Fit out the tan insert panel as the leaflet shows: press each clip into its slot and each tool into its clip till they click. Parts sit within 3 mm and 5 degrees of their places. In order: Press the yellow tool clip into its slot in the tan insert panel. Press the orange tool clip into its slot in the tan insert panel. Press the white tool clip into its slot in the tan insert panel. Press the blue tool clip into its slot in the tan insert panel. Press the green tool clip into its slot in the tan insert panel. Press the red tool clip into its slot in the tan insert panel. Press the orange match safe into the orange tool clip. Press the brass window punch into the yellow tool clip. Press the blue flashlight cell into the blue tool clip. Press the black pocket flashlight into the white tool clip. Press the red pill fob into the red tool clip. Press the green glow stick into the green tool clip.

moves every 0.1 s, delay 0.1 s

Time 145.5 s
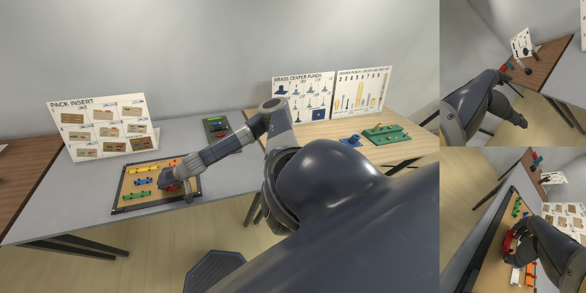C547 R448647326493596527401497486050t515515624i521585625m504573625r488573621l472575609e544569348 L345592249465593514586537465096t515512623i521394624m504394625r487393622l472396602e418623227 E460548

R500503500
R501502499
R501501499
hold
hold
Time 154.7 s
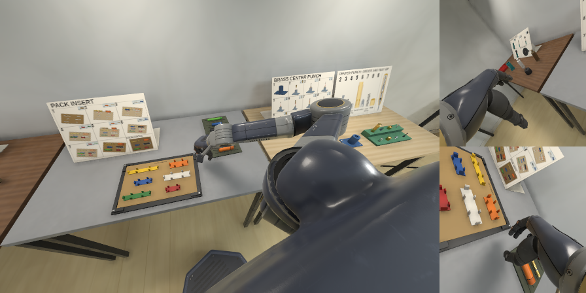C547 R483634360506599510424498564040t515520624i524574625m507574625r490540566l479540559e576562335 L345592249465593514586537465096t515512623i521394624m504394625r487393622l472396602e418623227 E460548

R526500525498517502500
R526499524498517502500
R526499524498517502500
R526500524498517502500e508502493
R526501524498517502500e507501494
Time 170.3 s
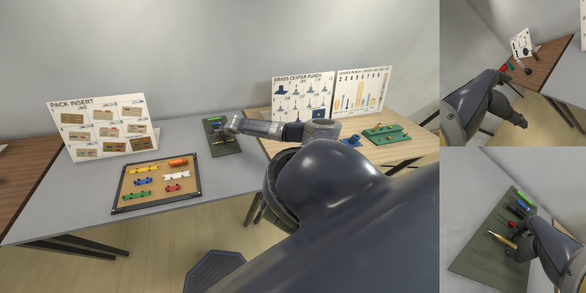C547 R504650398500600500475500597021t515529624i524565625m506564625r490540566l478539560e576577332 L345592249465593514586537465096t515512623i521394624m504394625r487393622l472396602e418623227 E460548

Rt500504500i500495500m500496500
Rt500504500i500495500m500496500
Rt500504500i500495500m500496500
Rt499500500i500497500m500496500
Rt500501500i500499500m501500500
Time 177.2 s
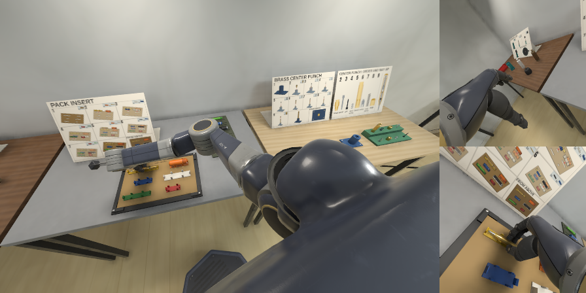C548 R406647349500600500478500598008t515535624i523558625m506558625r490543556l478542551e490579332 L346592248465593514586537465096t515512623i521394624m504394625r487393622l472396602e419623227 E460548

hold
hold
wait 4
R501500500t502512496i499493497m500494497
R501502500t500499500i500499500m500499500
Rt500499500i500502500m500502500
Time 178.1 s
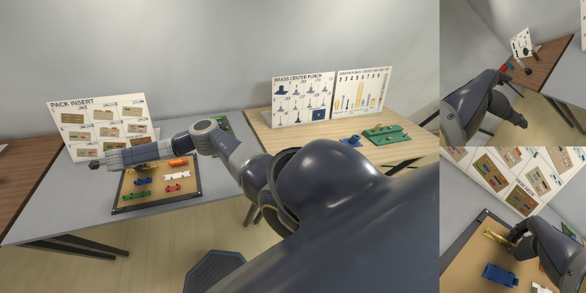C547 R406647349500600500478500598008t515535624i524558625m506558625r490543556l478542551e490579333 L346592248465593514586537465096t515512623i521394624m504394625r487393622l472396602e419623227 E460548

Rt500498500i500503500m500503500
Rt500497500i500504500m500504500
Rt500494500i500507500m500507500r500499502l500499501
Rr500497503l501498505
Rr500499505l500499504
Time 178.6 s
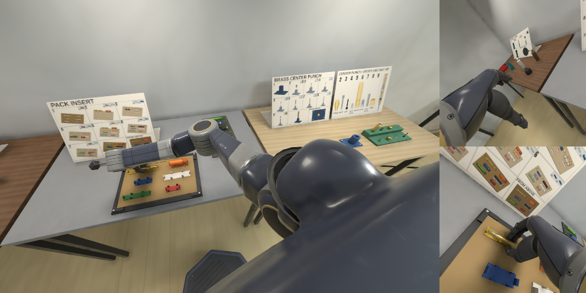C547 R406648349500600500478500598018t515530624i524563626m506563625r490543556l478542551e490579332 L346592248465593514586537465096t515512623i521394624m504394625r487393622l472396602e419623227 E460548

Rr500499503l501498504
R502499500r500500502l501499504
Rr500500502l501499504
Rr500500502
Rr500500502
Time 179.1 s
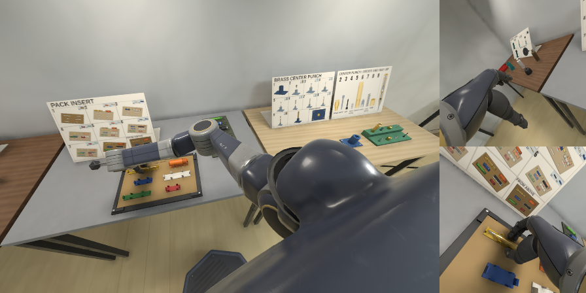C547 R406648349500600500478500598025t515527624i524567626m506567625r490541561l479539558e490579333 L346592248465593514586537465096t515512623i521394624m504394625r487393622l472396602e419623227 E460548

Rr500500502l500500501
R502495499t500497500i500503500m500503500r500500502
R502486499r500500502
R505478504
R512472511r500499501
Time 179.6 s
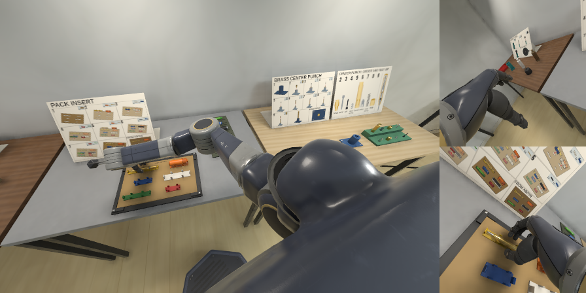C547 R407644349500600500478500597030t515524624i524569626m506569625r490541565l479539559e490578333 L346592248465593514586537465096t515512623i521394624m504394625r487393622l472396602e419623227 E460548

R521474519e520487516
R530482529500499500500e529490519
R536491534e535496518
R538496536e537497516
R537499536
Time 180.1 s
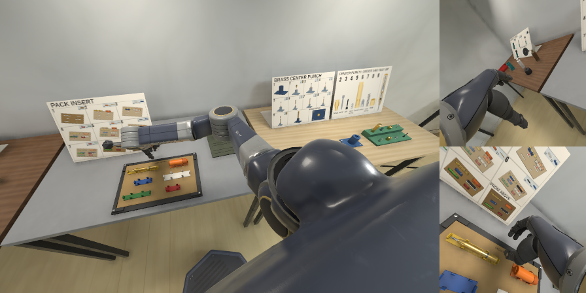C547 R421634364500600500477500597031t515524624i524570626m506570625r490540566l479539559e504573342 L346592248465593514586537465096t515512623i521394624m504394625r487393622l472396602e418623227 E460548

R537500535
R537500535500499500500e534501507
R537499535e533499505
R537499535e531499503
R537500535e528499502
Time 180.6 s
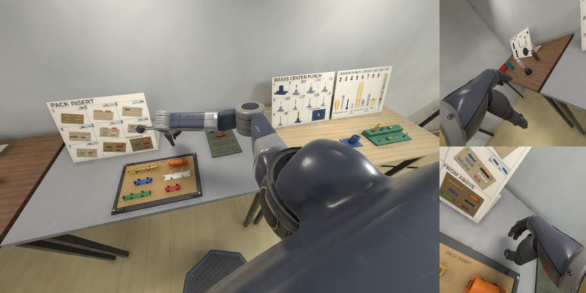C548 R441634384500600500476500597031t515524624i524570626m506570625r490540566l479539559e524573347 L346592248465593514586537465096t515512623i521394624m504394625r487393622l472396602e418623227 E460548

R537500535e525499501
R536499535500499500500e525500499
R536498535e520501499
R537499535e519500498
R537499535e516500498
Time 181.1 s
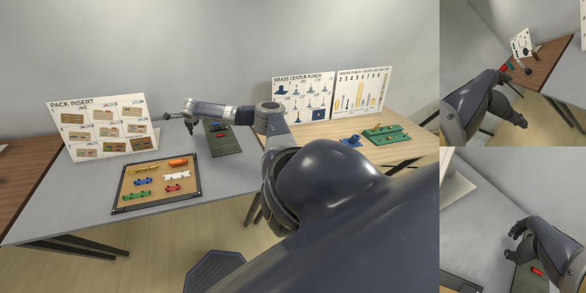C548 R461634404500600500475500597031t515524624i524570626m506570625r490540566l479539559e539572348 L346592248465593514586537465096t515512623i521394624m504394625r487393622l472396602e418623227 E460548

R536499535e512500498
R536499535
R536498535501499500500
R536500534
R536502534e496504500
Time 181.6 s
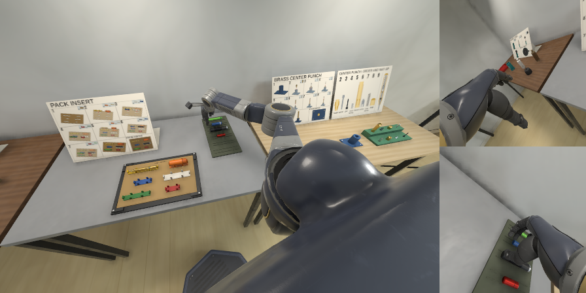C548 R481634425500600500474500597031t515524624i524570626m506570625r490540566l479539559e546573346 L346592248465593514586537465096t515512623i521394624m504394625r487393622l472396602e418623227 E460548

R532505530e491502502
R524507523
R514508513
R507508505
R502505500
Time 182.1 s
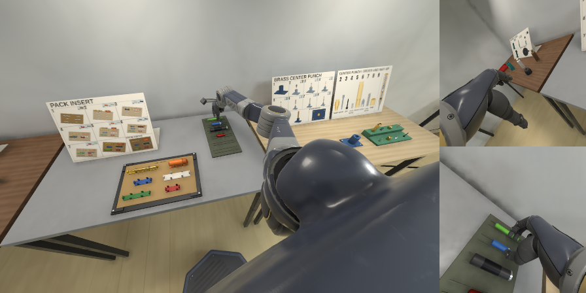C548 R494638438500600500474500597031t515524624i524570626m506570625r490540566l479539559e543575346 L346592248465593514586537465096t515512623i521394624m504394625r487393622l472396602e418623227 E460548

hold
hold
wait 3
R499499498
R498498497
hold
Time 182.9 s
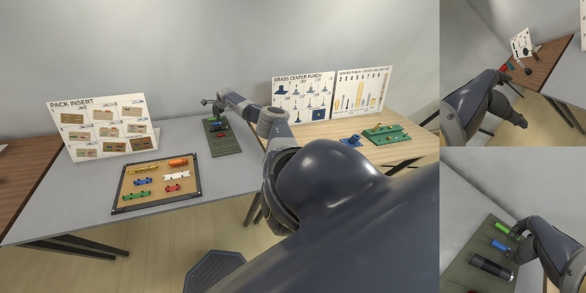C548 R494639438500600500474500597031t515524624i524570626m506570625r490540566l479539559e542576346 L346592248465593514586537465096t515512623i521394624m504394625r487393622l472396602e418623227 E460548

hold
hold
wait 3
R500509497
R500519496
R500521497
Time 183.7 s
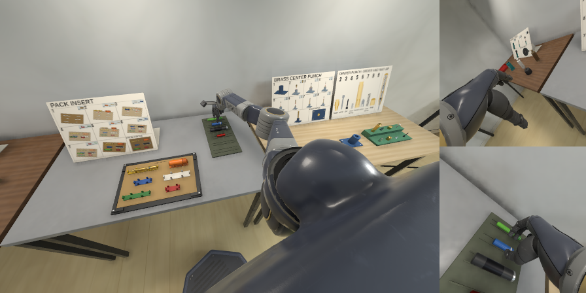C548 R494642437500600500474500597031t515524624i524570626m506570625r490540566l479539559e542577346 L346592248465593514586537465096t515512623i521394624m504394625r487393622l472396602e418623227 E460548

R501517498
R501511498
R500506498
hold
hold
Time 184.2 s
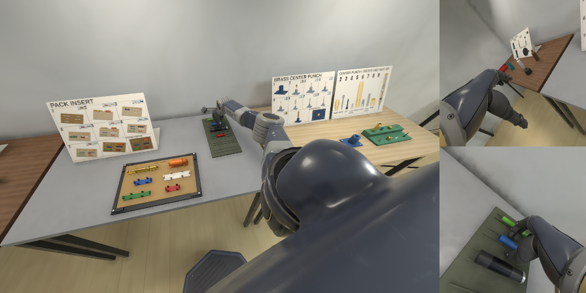C548 R494650437500600500474500597031t515524624i524570626m506570625r490540566l479539559e540581345 L346592248465593514586537465096t515512623i521394624m504394625r487393622l472396602e418623227 E460548

R501499499
hold
Rt500504500i500495499m500497500
Ri500494499m500496500
Rt500504500i500495500m500496500
Rt500504500i500497500m500496500
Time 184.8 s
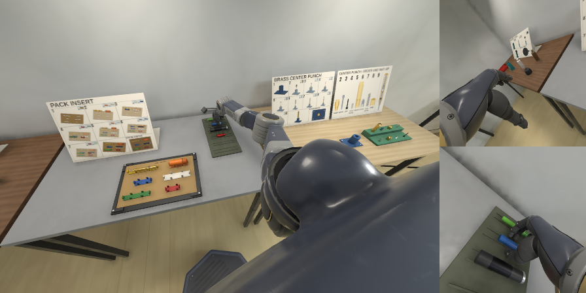C548 R494650437500600500474500597025t515527624i524566625m506567625r490540566l479539559e540581345 L346592248465593514586537465096t515512623i521394624m504394625r487393622l472396602e418623227 E460548

Ri500497500m500496500
Rt500504500i500496500m500496500
Rt500504500i500496500m500496500
Rt500504500i500496500m500496500
Rt500501500i500499500m500501500
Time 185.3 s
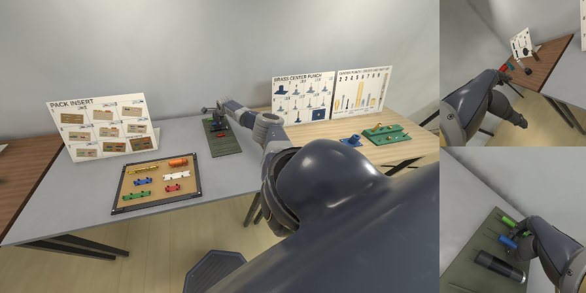C548 R494650437500600500474500597016t515531624i524561625m506562625r490540566l479539559e540581345 L346592248465593514586537465096t515512623i521394624m504394625r487393622l472396602e418623227 E460548

R500499498t501510497i499496498m500497498r500500499l500500499
Rt502519493i498492497m500492496r500500497l501500497
Rt503525490i498488496m499488495
Rr500500497l501501497
Ri498487495r500500497l501500497
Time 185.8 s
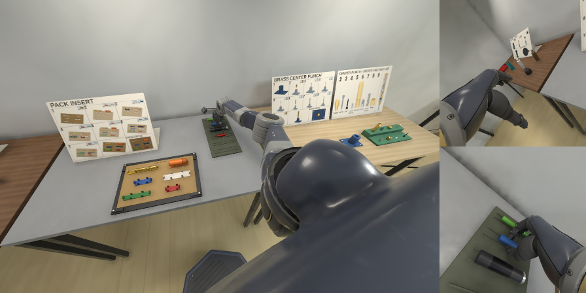C548 R494650437500600500474500597013t515533624i524561625m506561625r490540563l479539557e540581345 L346592248465593514586537465096t515512623i521394624m504394625r487393622l472396602e418623227 E460548

Rt502523491l500500498
Rr500500497l500500498
hold
R500497499i498488496r500501497l500501498
R500490498
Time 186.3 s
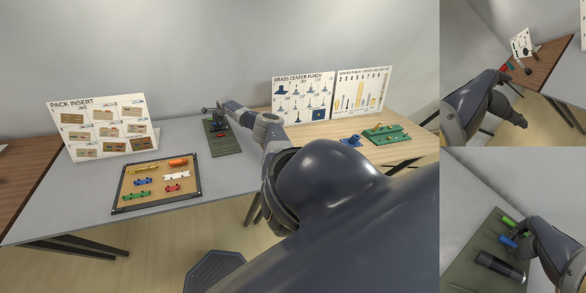C548 R494650437500600500474500597012t515533624i524560625m506560625r491540559l479539554e540581345 L346592248465593514586537465096t515512623i521394624m504394625r487393622l472396602e418623227 E460548

R500481497
R496472493r499501499l500501499e510485503
R490468486e513481503
R482473474
R474482464499501500500i498487495r500501499l500501499
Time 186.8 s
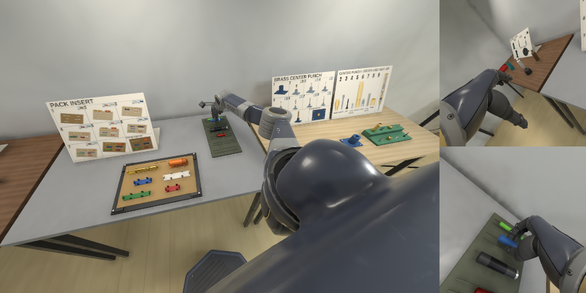C548 R492639434500600501474500597012t515533624i524560625m506560625r490541557l478541552e545575346 L346592248465593514586537465096t515512623i521394624m504394625r487393622l472396602e418623227 E460548

R470491461
R469496460
R468499459e497497501
R469500459e494495502
R469499459500500500500
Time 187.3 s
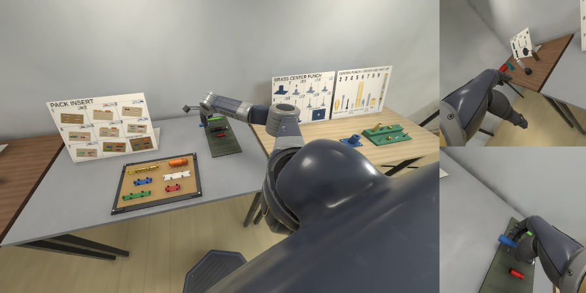C548 R476634414500600500475500597012t515533624i524560625m506560625r490542556l478542551e549572346 L346592248465593514586537465096t515512623i521394624m504394625r487393622l472396602e418623227 E460548

R469499460
R468499460e482501503
R469499460e480501503
R470499459e476501503
R469500459e474502502
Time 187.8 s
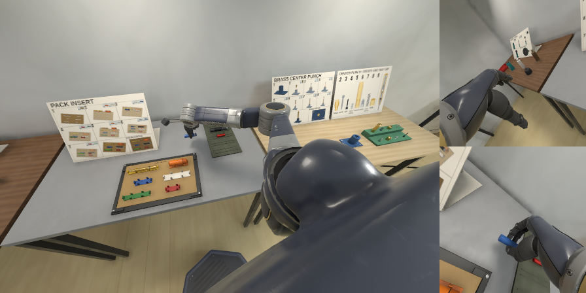C548 R458634392500600500475499597012t515533624i524560625m506560625r490542556l478542551e542573347 L346592248465593514586537465096t515512623i521394624m504394625r487393622l472396602e418623227 E460548

R469499460500501500500e471503501
R470499460e468503500
R470499460e467501499
R469499460e465501497
R469499460499500500500e462503494
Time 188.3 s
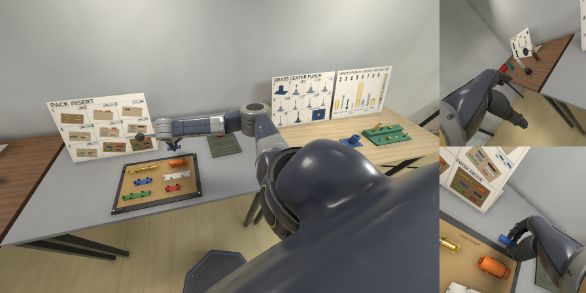C547 R441634369500600501476499597012t515533624i524560625m506560625r490542556l478542551e526573348 L346592248465593514586537465096t515512623i521394624m504394625r487393622l472396602e418623227 E460548

R470500460e462503492
R470500460e462501490
R470499460500500500500
R470501460
R471505462
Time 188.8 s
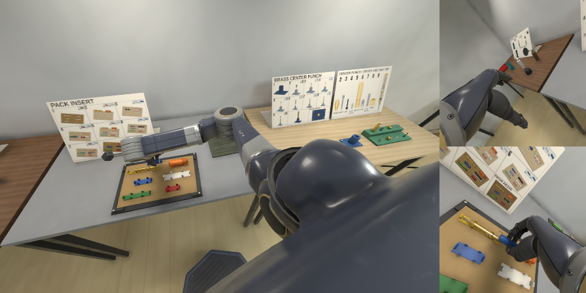C547 R423634347500600500477500597012t515533624i524560625m506560625r490542556l478542551e506575343 L346592248465593514586537465096t515512623i521394624m504394625r487393622l472396602e418623227 E460548

R478509470e470504483
R486512480e479503487
R494511490
R499508497
hold
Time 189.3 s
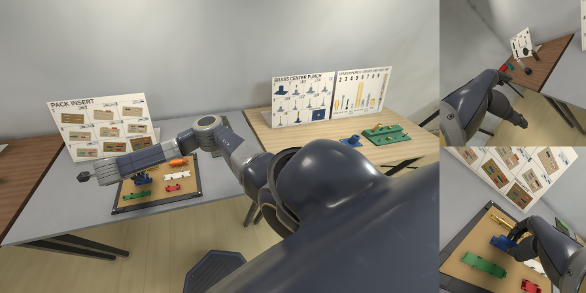C547 R413639333500600500477500597012t515533624i524560625m506560625r490542556l478542551e492577335 L346592248465593514586537465096t515512623i521394624m504394625r487393622l472396602e419623227 E460548

hold
R501499500
hold
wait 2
R502499501
R503500501
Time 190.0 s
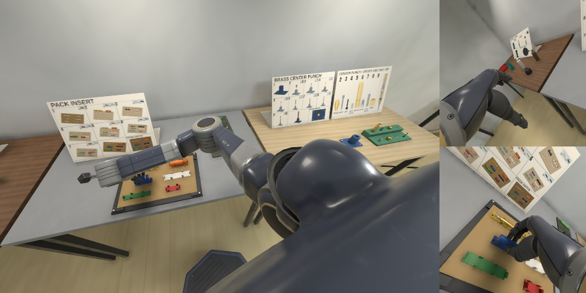C547 R412640333500600500477500597012t515533624i524560625m506560625r490542556l478542551e492578335 L346592248465593514586537465096t515512623i521394624m504394625r487393622l472396602e419623227 E460548

hold
hold
R501499500
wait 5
R501502500500501500500
R500504500500502500500
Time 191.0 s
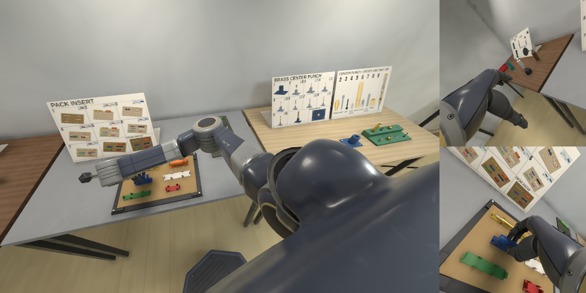C547 R413641333500600500477500597012t515533624i524560625m506560625r490542556l478542551e492578335 L346592248465593514586537465096t515512623i521394624m504394625r487393622l472396602e419623227 E460548

R500505499
R500504499
R501505499
R502505499
R501505500
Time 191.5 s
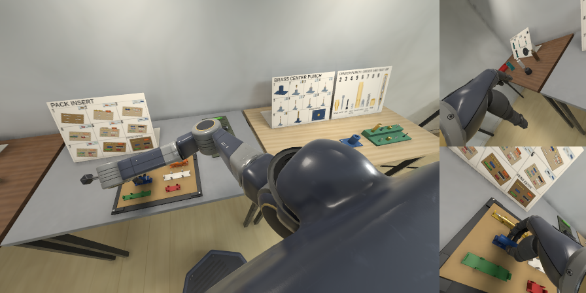C547 R412644333500600500478500598012t515533624i524560625m506560625r490542556l478542551e492580334 L346592248465593514586537465096t515512623i521394624m504394625r487393622l472396602e419623227 E460548

R501506500
R501507499
R501509499
R501511499t501524491m500492498r500501500
R502512498499500500500
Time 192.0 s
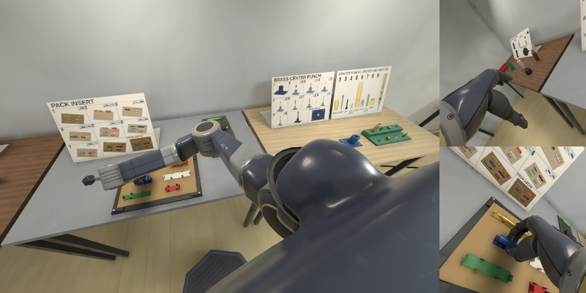C547 R411645334500600501478499598012t515532624i523559625m505558622r490542556l478542551e491581334 L345592249465593514586537466096t515512623i521394624m504394625r487393622l472396602e418623227 E460548

R502512498t503525490i498489496m500491497
R502508499
R503506499m500489495
hold
R502506499
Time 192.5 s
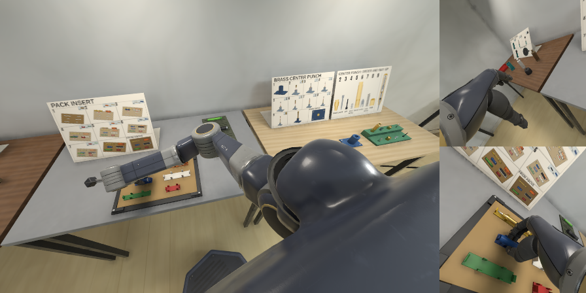C547 R412648334499600501478499598012t515533624i523559625m507559624r490543556l478542551e491582333 L345592249465593514586537466096t515512623i521394624m504394625r487393622l472396602e418623227 E460548

hold
R502505499
R502501499
R502497499e498495501
R502496500
Rt504524491m499488494
hold
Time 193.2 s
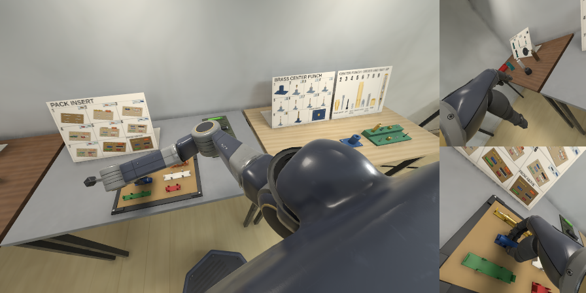C548 R412647333500600500478500598012t515532624i523559625m507560624r490543556l478542551e492581333 L346592248465593514586537465096t515512623i521394624m504394625r487393622l472396602e419623227 E460548

hold
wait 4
Rt504524491i498489496m498487493
hold
hold
R502500499t503516495i499493498m500491496
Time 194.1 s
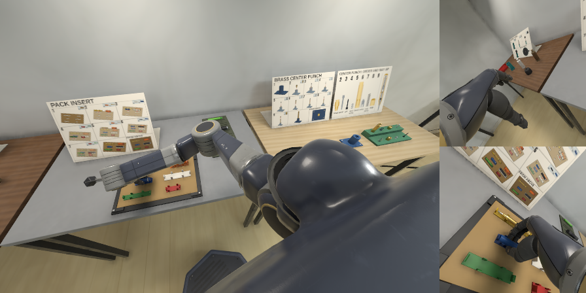C547 R412647333500600500478500598012t515532624i523559625m505560624r490543556l478542551e492581333 L346592248465593514586537465096t515512623i521394624m504394625r487393622l472396602e419623227 E460548

R502502499t501504499i500498499m501498499
Rt500499500i500501500m501501500
Rt500498500i500503500m500503500
Rt500497500i500503500m500503500
Rt500495500i500505500m500505500r500500501l500500501
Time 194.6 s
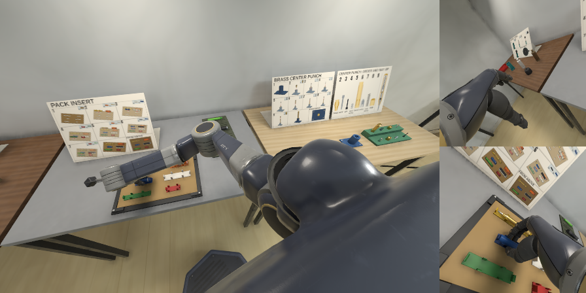C547 R412648334500600500478500598017t515530624i523562625m506562624r490543556l478542551e491581333 L346592248465593514586537465096t515512623i521394624m504394625r487393622l472396602e418623227 E460548

R501500500t500495500i500506500m500507501r500500503l501498503
Rr500499503l501497504
R501498500t500498500i500504500r500498506l500499503
R501491500t501495500i500505500m500504500r500499504l500499502
R502483501m500504500r500500504l500500502
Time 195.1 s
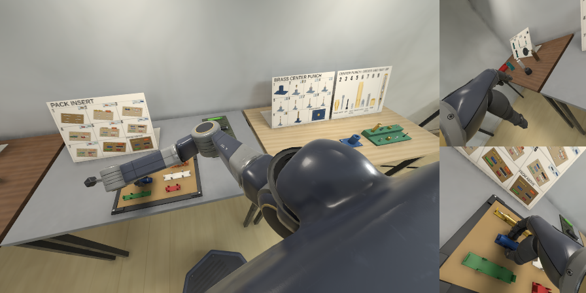C547 R412647333500600500478500598030t514525624i523569625m506569625r490541561l478540555e491581333 L346592248465593514586537465096t515512623i521394624m504394625r487393622l472396602e418623227 E460548

R508475506r500500502
R514471513t500499500r500500502l500500502
R524477523r500500502e525487518
R532485532500499500500r500500502l500500502e535490520
R536493536r500499501e540496518
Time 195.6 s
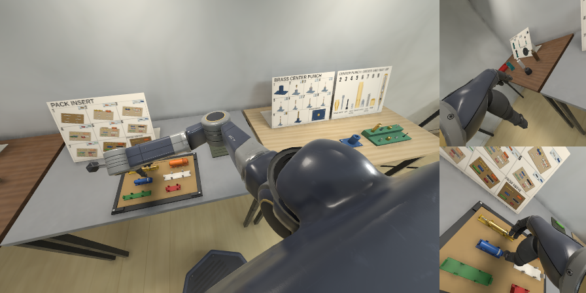C547 R420635342500600500478500598037t515521624i523572625m506573625r490541565l478539558e498576339 L346592248465593514586537465096t515512623i521394624m504394625r487393622l472396602e419623227 E460548

R536498536e542498515
R536500536l501500501e541497512
R536499536
R536499536
R535499535500499500500e537499503
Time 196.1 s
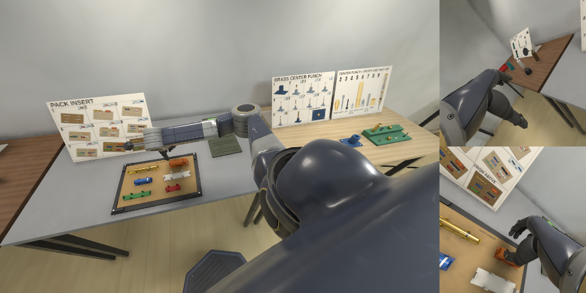C547 R439634362500600500478500597037t515521624i523572625m506573625r490540566l479539559e521574347 L346592248465593514586537465096t515512623i521394624m504394625r487393622l472396602e418623227 E460548

R535500535e536494502
R536500536
R536499536
R535499536e529498496
R535499536500499500500e525496496
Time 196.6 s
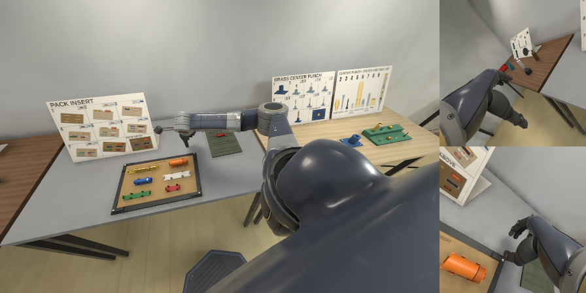C548 R459634383500600500477500597037t515521624i523572625m506573625r490540566l479539559e542573347 L346592248465593514586537465096t515512623i521394624m504394625r487393622l472396602e418622227 E460548

R535499536e524497495
R536499535e520499495
R535499535e518498495
R535499535e515499495
R535499536e511500496
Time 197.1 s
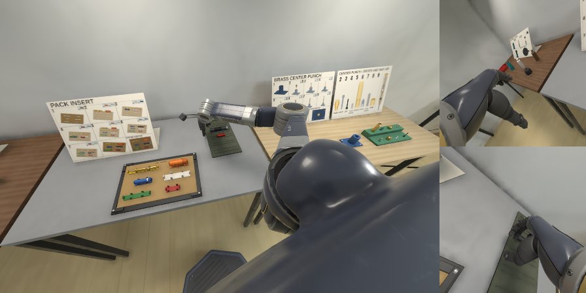C548 R478634403500600500476501597037t515521624i523572625m506573625r490540566l479539559e555571344 L346592248465593514586537465096t515512623i521394624m504394625r487393622l472396602e418623227 E460548

R535500536e509501496
R535501534501499500500e505502498
R529504528e501505499
R521507520e498506500
R511508510
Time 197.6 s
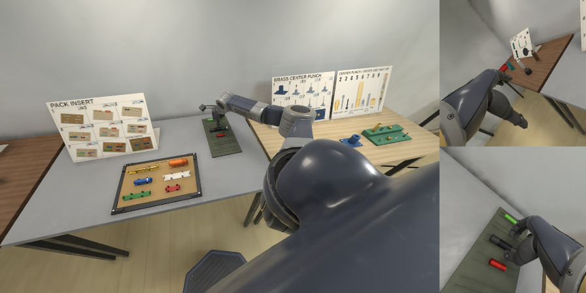C548 R496636422500600500475500597037t515521624i523572625m506573625r490540566l479539559e560572342 L345592248465593514586537465096t515512623i521394624m504394625r487393622l472396602e418623227 E460548

R504506503
R501503500
hold
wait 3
R499499498
R498499497
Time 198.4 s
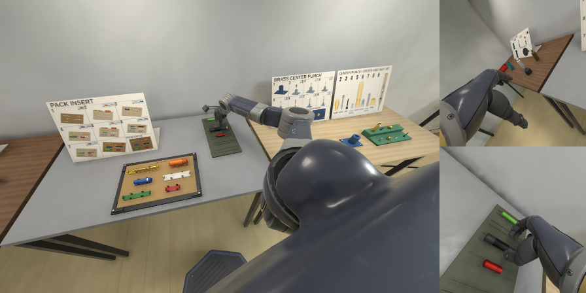C548 R498638424500600500475500597037t515521624i523572625m506573625r490540566l479539559e559574342 L345592248465593514586537465096t515512623i521394624m504394625r487393622l472396602e418623227 E460548

hold
hold
hold
R500508498
R500518498
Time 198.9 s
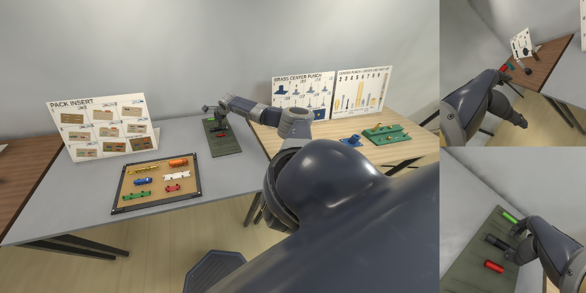C548 R497639424500600500475500597037t515521624i523572625m506573625r490540566l479539559e559574342 L345592248465593514586537465096t515512623i521394624m504394625r487393622l472396602e418623227 E460548

R500520498
R500517498
R500511498
R501505499
R501502499
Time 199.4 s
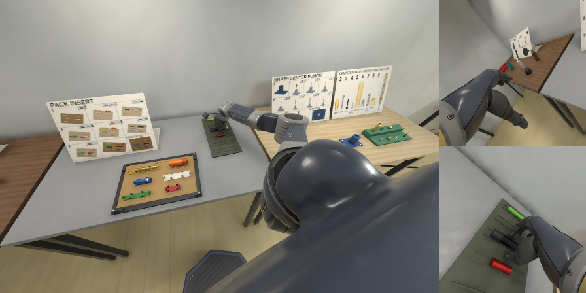C548 R497648423500600500475500597037t515521624i523572625m506573625r490540566l479539559e558579342 L346592248465593514586537465096t515512623i521394624m504394625r487393622l472396602e418623227 E460548

hold
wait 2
Rt500505500i500496500m500495500
hold
Rm500495500
Rt500504500i500496500m500495500
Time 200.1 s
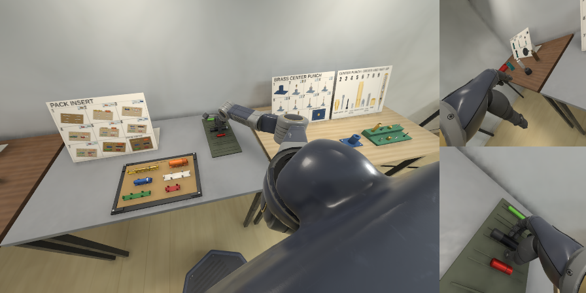C548 R497648423500600500475500597031t515524624i523570625m506569625r490540566l479539559e557579342 L346592248465593514586537465096t515512623i521394624m504394625r487393622l472396602e418623227 E460548

Rm500495500
Rt500504500i500496500m500495500
Rt500504500i500496500m500500499
Rt500504500m500501499
Rt500505499i500499500m500496499
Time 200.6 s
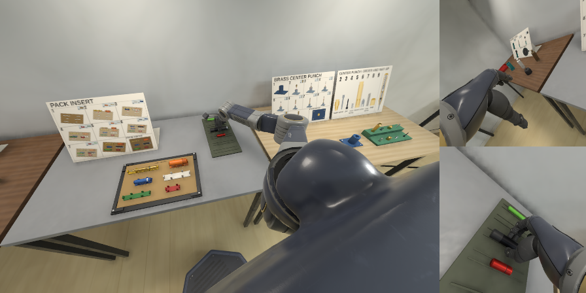C548 R497648423500600500475500597022t515529625i523565625m506565625r490540566l479539559e557579342 L346592248465593514586537465096t515512623i521394624m504394625r487393622l472396602e418623227 E460548

Rt501517494i499492497m500489497r500500498l500500498
Rt503528488i498486495m499484494r500500497
Rt503531486i498484494m499483492l501500497
Rt503531487r500500497
Ri498484494m499483492r500500497l501500498
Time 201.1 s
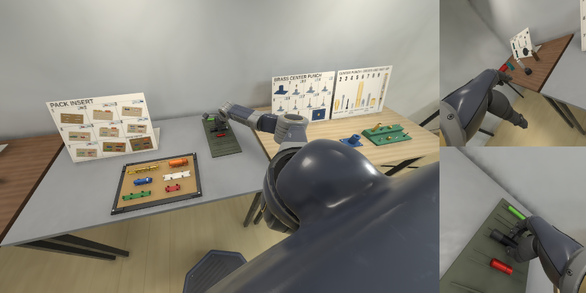C548 R497648423500600500475500597018t515531624i523564625m506564625r490540563l479539557e557579342 L346592248465593514586537465096t515512623i521394624m504394625r487393622l472396602e418623227 E460548

Rr500500497l500500498
R500499499r500500497l500500498
hold
R500494499r500501497l500501498e499494502
R500485499
R498475494
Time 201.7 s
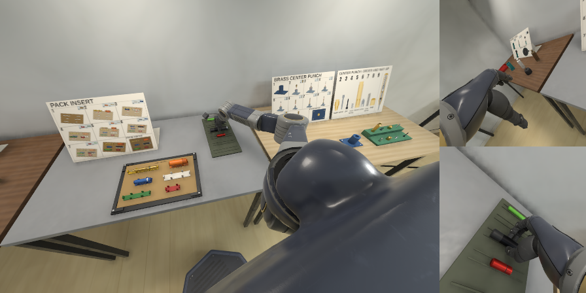C548 R497648423500600500475500597018t515531624i523563625m506563625r491540559l479540553e557578342 L345592248465593514586537465096t515512623i521394624m504394625r487393622l472396602e418623227 E460548

R493468486i498485495r499501499l500501499
R486471475500501500500
R478481462e507488499
R474490455r500501499l500501499e502491501
R473496454e498499501
